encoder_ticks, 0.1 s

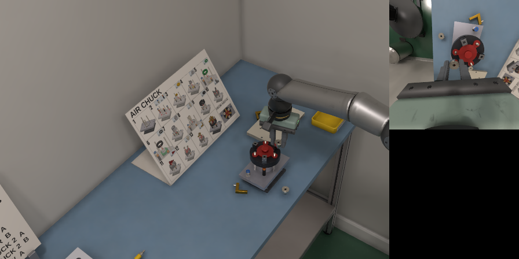R joints -12 28 0 77 0 76 -110, 596 119 176, 0 0 -100, 85 53 0, 23. Torso joints 434. Base. Camera -197 790 1256, 64 -31 -70, -51 -85 -9
1907,2365,2045,2920,2047,2908,794,23,434,0,0,2048

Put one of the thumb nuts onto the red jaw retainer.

1915,2368,2074,2924,2039,2900,696,13,434,0,0,2048
